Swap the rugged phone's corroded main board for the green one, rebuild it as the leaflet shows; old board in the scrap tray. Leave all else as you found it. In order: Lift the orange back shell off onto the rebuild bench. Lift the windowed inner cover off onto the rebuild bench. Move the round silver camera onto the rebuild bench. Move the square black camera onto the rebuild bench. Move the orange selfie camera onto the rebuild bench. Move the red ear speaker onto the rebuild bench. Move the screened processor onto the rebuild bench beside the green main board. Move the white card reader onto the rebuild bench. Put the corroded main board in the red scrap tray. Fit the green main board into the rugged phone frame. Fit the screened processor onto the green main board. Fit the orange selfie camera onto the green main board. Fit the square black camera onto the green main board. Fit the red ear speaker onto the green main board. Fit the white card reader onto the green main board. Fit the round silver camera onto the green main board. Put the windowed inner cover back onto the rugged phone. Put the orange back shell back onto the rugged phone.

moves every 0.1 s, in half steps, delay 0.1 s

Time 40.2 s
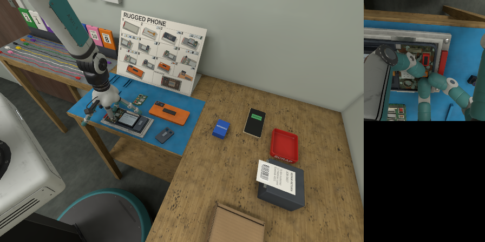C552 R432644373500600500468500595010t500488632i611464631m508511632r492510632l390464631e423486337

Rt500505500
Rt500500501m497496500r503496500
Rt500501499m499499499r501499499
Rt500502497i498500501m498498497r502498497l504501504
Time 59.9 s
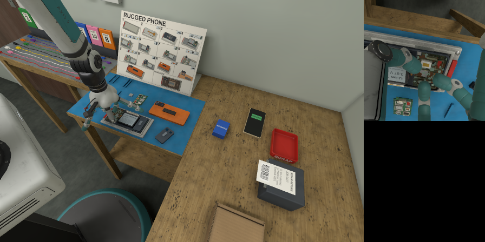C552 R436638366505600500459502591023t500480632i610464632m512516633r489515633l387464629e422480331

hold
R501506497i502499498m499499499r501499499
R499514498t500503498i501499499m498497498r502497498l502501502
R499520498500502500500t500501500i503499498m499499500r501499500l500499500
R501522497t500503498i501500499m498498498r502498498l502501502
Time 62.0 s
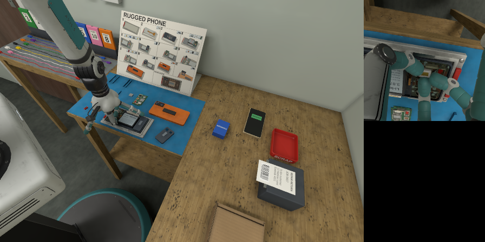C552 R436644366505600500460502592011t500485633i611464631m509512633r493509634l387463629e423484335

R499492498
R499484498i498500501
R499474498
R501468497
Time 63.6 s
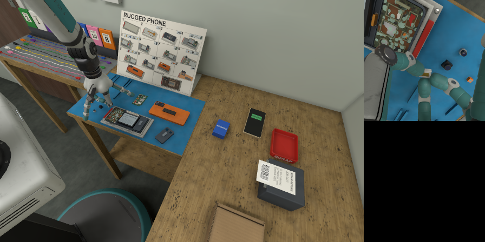C552 R423639386503600499432503573012t500486633i604466637m509513633r493510633l392465634e416485338

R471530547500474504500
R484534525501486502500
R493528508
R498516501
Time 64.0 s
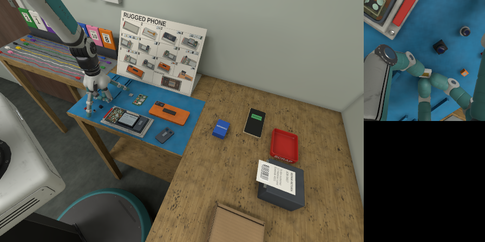C552 R417645395501600499420502560012t500486633i604466637m509513633r493510633l392465634e412493346

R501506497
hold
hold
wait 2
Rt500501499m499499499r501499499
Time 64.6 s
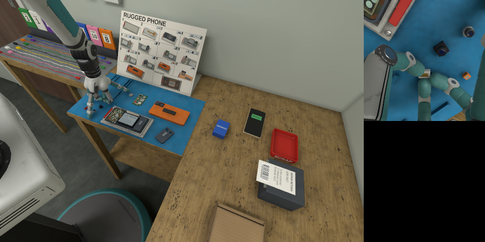C552 R417647395501600499421502561012t500486633i604466637m509512633r493510633l392465634e412494347

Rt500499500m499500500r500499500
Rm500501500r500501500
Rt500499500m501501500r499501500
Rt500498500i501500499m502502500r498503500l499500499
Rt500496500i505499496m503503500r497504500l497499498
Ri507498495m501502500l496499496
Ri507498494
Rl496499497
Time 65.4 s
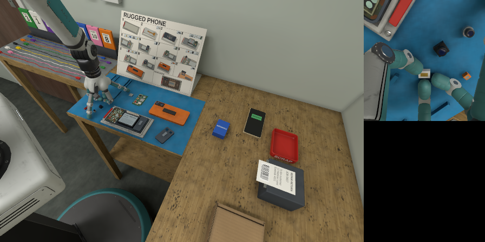C552 R417647395501600499421502561019t500482633i607465634m511515633r490514633l391465633e412494347

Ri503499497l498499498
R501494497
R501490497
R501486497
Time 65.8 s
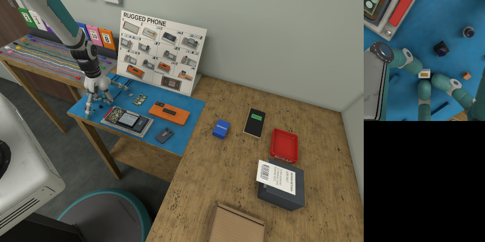C552 R417647395501600499421502561020t500482633i612464630m510515633r490514633l388464630e412494347

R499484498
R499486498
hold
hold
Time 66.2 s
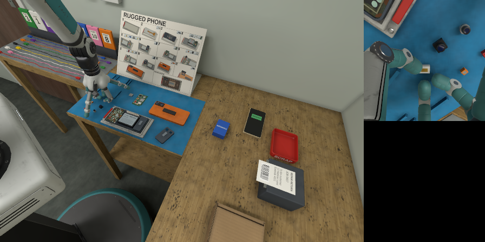C552 R417644395501600499421502561020t500482633i612463629m510515633r490514633l388464630e412492346

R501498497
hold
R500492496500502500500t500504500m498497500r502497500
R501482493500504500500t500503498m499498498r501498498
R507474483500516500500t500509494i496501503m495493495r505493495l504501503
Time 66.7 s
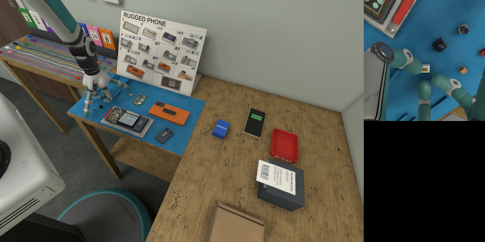C552 R417643395501600499421502562018t500483633i612463629m510514633r490513633l388464630e412492345

R515472469500536500500t500502500i501500500m499498500r501498500l499500500
R523478454503552501500t500504498i499500501m498497498r502497498l501500501
R527486445503564501500t500497503i502499498m501501502r499502502l498499498
R529492439500570500500t500498502
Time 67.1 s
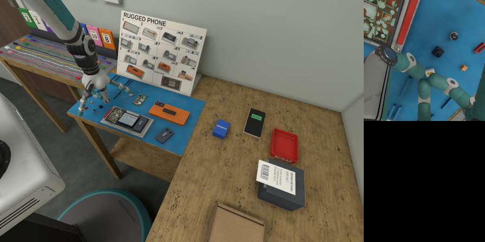C552 R421638388501600500442501581009t500488631i612464630m508510631r493510631l388464630e414487340

R529496439500572500500i501500499
R531498438500574500500l499500499
R530498437500574500500r500500501
R527498440500568500500
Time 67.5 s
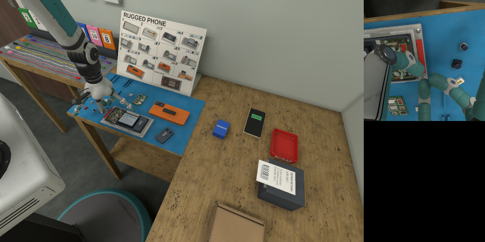C552 R427638375500600500492500600012t500486633i613463629m508511632r492512632l388463629e418483335

R525498448500560500500
R521498459500548500500
R514500470500532500500
R507500483500518500500
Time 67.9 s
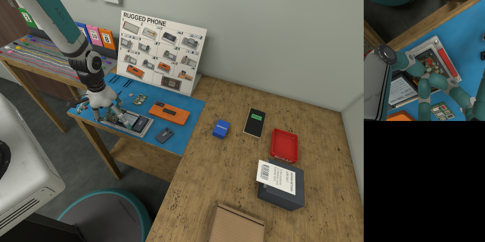C552 R432638366500600500530500595012t500486633i613463629m508511632r492511633l387464629e421480331

hold
hold
hold
R501506497
R501514497
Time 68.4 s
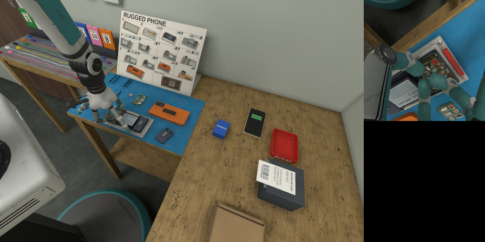C552 R433638364500600500537500593012t500486633i613463629m508511632r492511633l387464629e422480330

R501520497
R498520496502498499500
R499516498
R500510496
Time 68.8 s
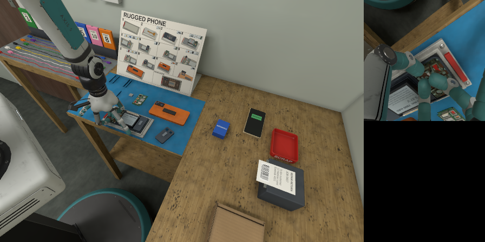C552 R433642364500600500537500593012t500486633i613463629m508511632r492511633l387464629e423483333

R501504497
hold
hold
Rt500502500m499499501r501498500
Rt500505500m497497501r503496500
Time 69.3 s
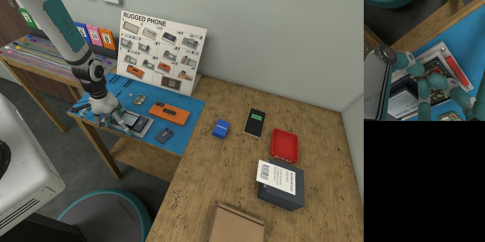C552 R433644364500600500536499593012t500486633i613463629m508511632r492511633l387464629e424484335

Rt500505500m497496500r503496500
Rt500505500m497496500r503496500
Rt500505500m496495500r504495500
Rt500505500m496495501r505495501
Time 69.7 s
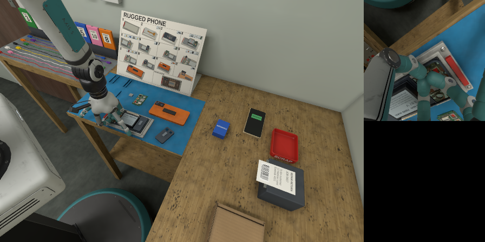C552 R433644364500600500536499593003t500492633i613463629m507508633r493507633l387464629e424484335

Rt500501499m498499499r502499499
Rt500503496i498501502m497498496r503498496l501500502
Rt500504495i496501504m496498495r504497494l503501503
R501500497t500506496i494502505m495496495r505496495l506502505
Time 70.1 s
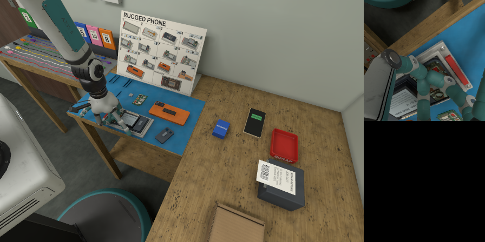C552 R433643364500600500536499593002t500492633i612464630m507507634r494507634l388463629e423484334

R501494497t500506496i494502505r505495496l506502505
R499492498i494502505m495495495r505495495l506502505
R498490496t500507495i494502505l506502505
R499492494i494502504l506502504
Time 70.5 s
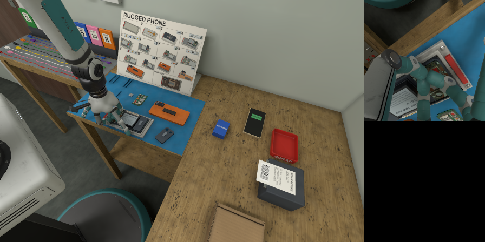C552 R433643364500600500536499593002t500493633i605466635m507507634r494507634l394466635e423483334

R497492490i494502504l506502504
R496496488i494502504l506502504
R495498487t500506495i493502504m494494494l507502504
R497500486
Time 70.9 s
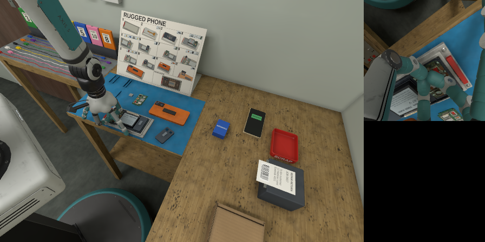C552 R432642363500600500536499593002t500493633i598468640m507508634r494507634l401468640e423482333

R497500486i494502503l507502504
R497502490i494502503l506502503
R497504495
R495504498
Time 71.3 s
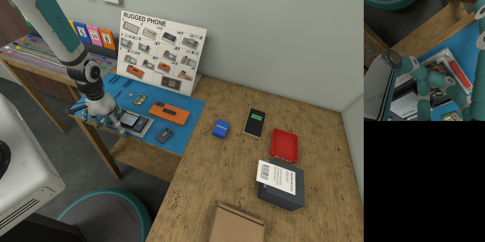C552 R431642361500600501536499593002t500493633i591470644m507508634r494507634l409470644e423482332

R489500501
R486500503
R484502504
R488502502
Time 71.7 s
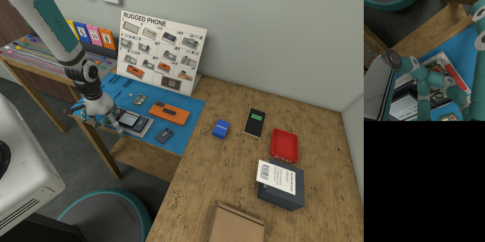C552 R429642361501600500536499593002t500493633i589471645m507508634r494507634l410471644e421482333

R491502500
R496502500
hold
Rr505495496
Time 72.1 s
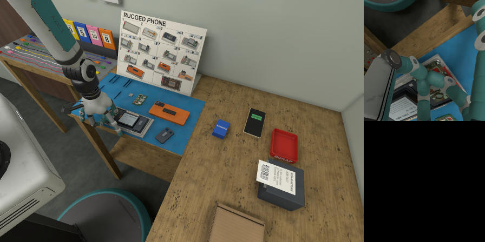C552 R428642362501600501536499593002t500493633i589471645m507508634r494507634l410471644e420482334

hold
R501498497
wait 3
Rm495495495r504496496
Rt500503498m498498498r502498499
Rt500499500m500501500r500501500
hold
Rm501501500r499501500
Rt500497500i506498497m501502500r499502500l495498497
Rt500494500i513496493m502504499r498504499l488496493
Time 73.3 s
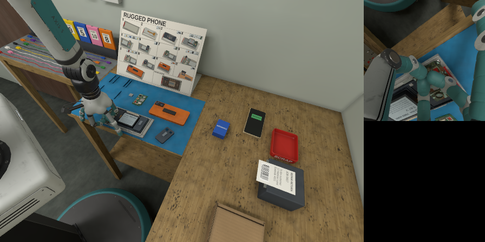C552 R428642362500600500536499593004t500492633i589471645m507508634r493508634l410471644e420482333

Rt500491500i513496492m503506499r496506499l487496492
Rt500492500i513496491m503506499r496506499l484495490
Ri512496491l488496491
Rr499502500l491497493
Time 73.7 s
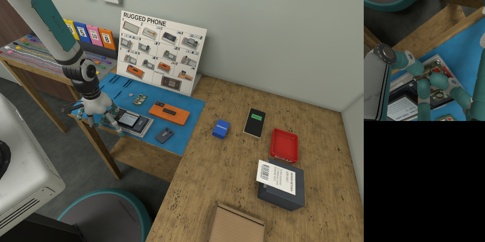C552 R428642362500600500536499593016t500484633i602467638m510513633r490513633l397466637e420482333

Ri507498494r500501500l496499496
hold
R499492498
R497484499500498500500i503499497
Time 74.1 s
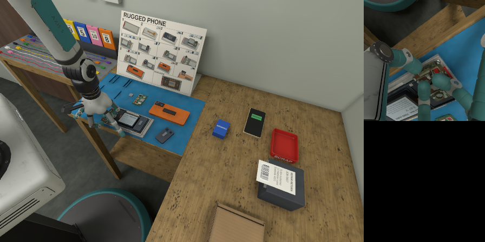C552 R428642362500600500536499593021t500482633i611464631m511515633r489515633l391465633e420482333

R498480501500486500500i502499498
R502478504500472500500
R501482506500454500500i503499497
R501488511500436500500
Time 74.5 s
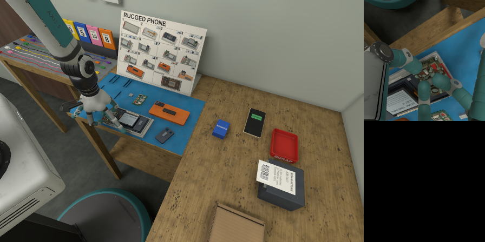C552 R427639363500600500527500596021t500482633i610464632m511515633r489515633l391465633e419480331

R499494512500426500500
R502498512500422500500
R502500512500420500500
R502498512500420500500
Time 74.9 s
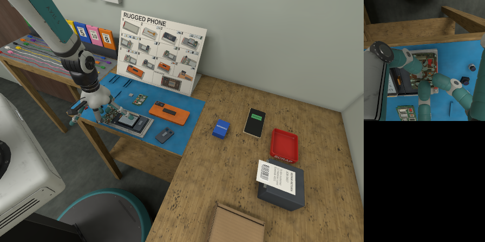C552 R428637366500600500476500597021t500482633i611464631m511515633r489515633l391465633e419479330

R500498513500420500500
R499498512500422500500
R500498509500428500500
R500498509500438500500
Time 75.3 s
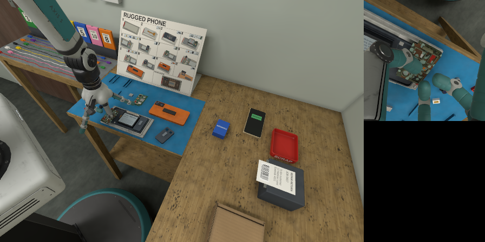C552 R428638369500600500426500567021t500482633i611464631m511515633r489515633l391465633e419480332

R501498506500456500500
R502498504500472500500
hold
R499500498500496500500
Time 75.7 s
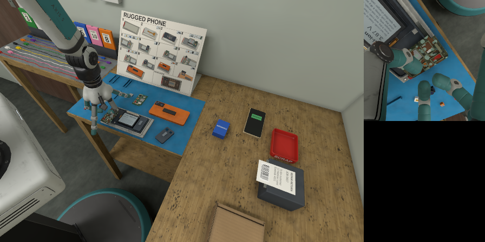C552 R428637371500600500408500538021t500482633i611464631m511515633r489515633l391465633e419481332

hold
hold
R501504497503502501500
R503512496
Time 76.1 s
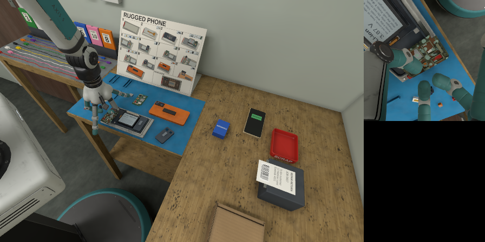C552 R428638371500600500407500536021t500482633i611464631m511515633r489515633l391465633e419481332

R503520496500502500500
R501522497
R499518498
R499510498
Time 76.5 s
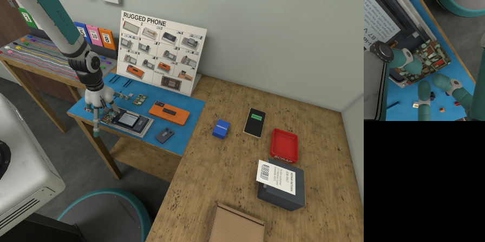C552 R428642370500600500407500538021t500482633i611464631m511515633r489515633l391465633e420484335

R501504497
hold
hold
hold
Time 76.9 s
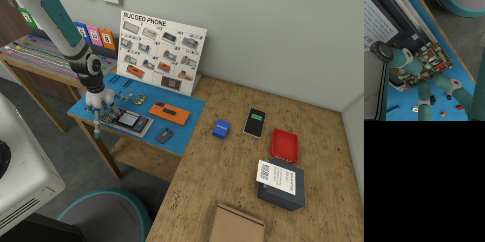C552 R428643371500600500407500538021t500482633i611464631m511515633r489515633l391465633e420485337

Rt500504500i502499498m498497500r502497500
Rt500505500m497496500r503496500
Rt500505500m497496500r503496500
Rt500501500i501500499m497495500r503496500
Rt500500499m498497499r500500499
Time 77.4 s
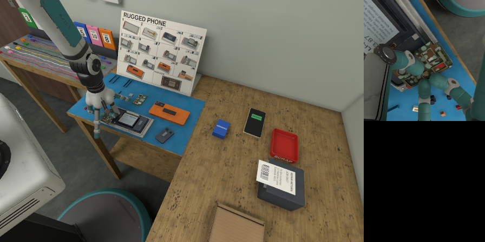C552 R428643371500600500407500538014t500485634i613463629m509512633r491512634l391465633e420485337

Rt500503498i499500501m499498498r502498498l497499497
R501496497t500504497i498501502l499500499
R501488497i497501503l501500500
R501478497i497501503r501498498l501500501
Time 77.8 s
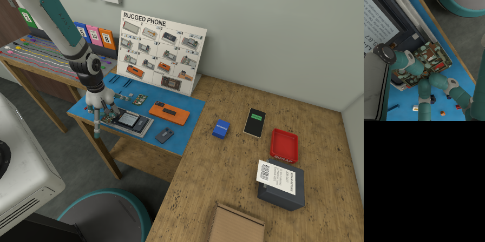C552 R428643371500600500407500538014t500485633i611464631m509512633r492512633l392465634e420485336

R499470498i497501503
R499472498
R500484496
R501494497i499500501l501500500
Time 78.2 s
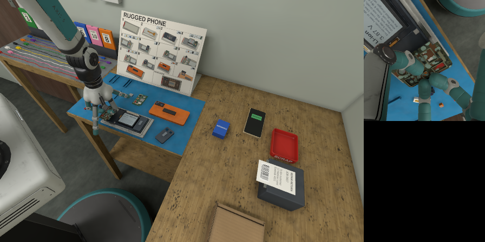C552 R428638371500600500407500538014t500485633i607465634m509512633r492512633l393465634e419481333

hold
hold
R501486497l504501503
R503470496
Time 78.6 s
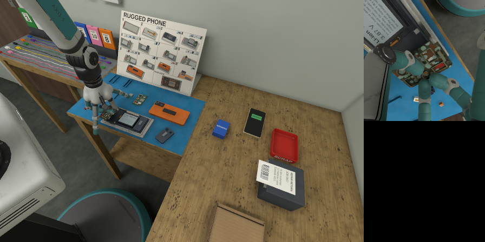C552 R428637371500600500407500538014t500485633i607465635m509512633r492512633l395465635e419481332

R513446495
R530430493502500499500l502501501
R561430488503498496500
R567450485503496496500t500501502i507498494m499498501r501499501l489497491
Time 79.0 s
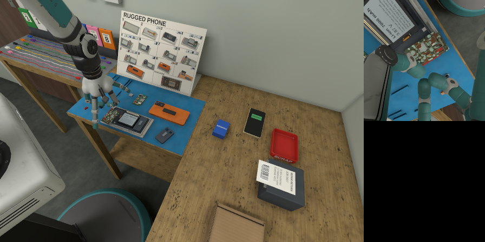C552 R433626370500600501407500537009t500488631i606465635m508510632r492511631l399467638e418475323

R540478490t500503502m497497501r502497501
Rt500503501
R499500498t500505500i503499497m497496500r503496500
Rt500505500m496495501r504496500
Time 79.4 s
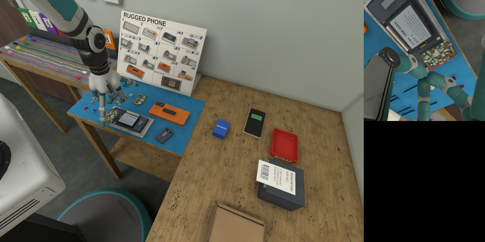C552 R440621369502600502407501536004t500491633i611464630m507508633r493508633l388464630e420472317

Rt500501500m498498500r502499500
R499498498500506500500t500493500i502499498m501504498r499504499
R496498500500512500500t500490499m504508497r497507498
R488498504501526502500t500488500m506510498r495509499
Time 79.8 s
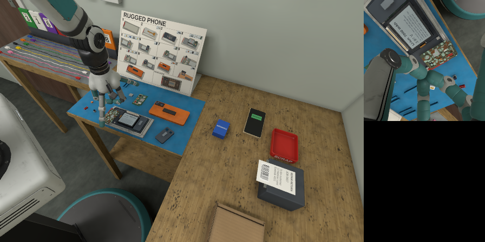C552 R440621369502600502408501539005t500490633i611464631m507508634r493508633l388464629e420472317

R483498507501542502500t500489500i501500499m506510500r494509500
R479502511499556503500
R475504513499566503500
R475518513499566503500
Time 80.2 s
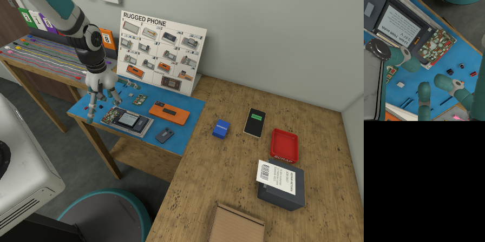C552 R437621370501600501422500562027t500478633i612463630m512517633r488517633l388464629e419472318

R476534510498560501500
R483552507500546500500i502499498
R488562504500528500500
R496556500501514502500
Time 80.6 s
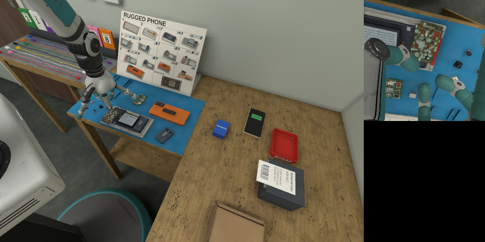C552 R432630373501600500457500590030t500477633i612464630m513519633r487518633l388464629e419477326

R499538498501506502500i501500499
R501518497
hold
R499498498
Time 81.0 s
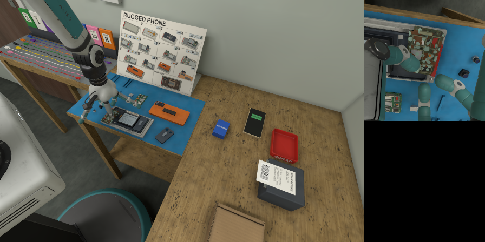C552 R431638374500600500461500592030t500477633i612464630m513519633r487518633l388464629e421482333

hold
hold
R499504498
R499512498
R499518498
